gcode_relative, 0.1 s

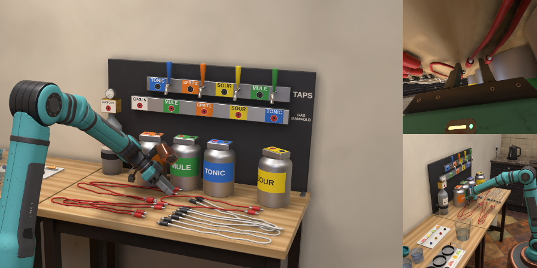R 673 -402 799, -4 -72 -70, 100 -5 0, 40. Camera -1212 -557 1493, 97 2 -24, 3 -100 3

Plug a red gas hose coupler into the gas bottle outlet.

G91 G1 X-0.4 Y0.0 Z0.3
